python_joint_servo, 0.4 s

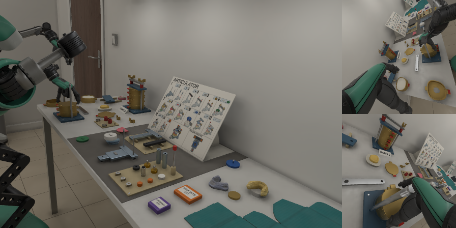R joints 138 17 -115 115 94 -97 149, 445 -63 91, 2 -1 -100, 51 -86 2, 96, tips 15 -10 124, 24 101 126, 6 106 125, -10 41 57, -22 41 51. L joints 126 44 -92 67 128 -84 -47, 597 190 261, -1 0 -100, -25 97 0, 96, tips 15 12 123, 24 -106 124, 6 -106 125, -10 -41 66, -21 -39 59. Torso joints 154. Base. Camera -455 -1295 513, 81 50 -31, 55 -84 6
right.servo_j([2.408, 0.289, -2.013, 2.015, 1.641, -1.694, 2.597])
right.gripper.move(0.096)
right.move_thumb(0.015, -0.010, 0.124)
right.move_index(0.024, 0.101, 0.126)
right.move_middle(0.006, 0.106, 0.125)
right.move_ring(-0.010, 0.041, 0.057)
right.move_little(-0.022, 0.041, 0.051)
left.servo_j([2.204, 0.761, -1.603, 1.178, 2.234, -1.466, -0.816])
left.gripper.move(0.096)
left.move_thumb(0.015, 0.012, 0.123)
left.move_index(0.024, -0.106, 0.124)
left.move_middle(0.006, -0.106, 0.125)
left.move_ring(-0.010, -0.041, 0.066)
left.move_little(-0.021, -0.039, 0.059)
torso.move(0.154)
base.move(0.000, 0.000, 0.000)

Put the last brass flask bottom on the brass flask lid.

right.servo_j([2.431, 0.303, -1.987, 2.011, 1.665, -1.720, 2.574])
right.move_thumb(0.015, -0.011, 0.123)
right.move_index(0.024, 0.105, 0.125)
right.move_middle(0.007, 0.106, 0.125)
right.move_ring(-0.010, 0.041, 0.063)
right.move_little(-0.021, 0.039, 0.058)
left.move_index(0.024, -0.106, 0.125)
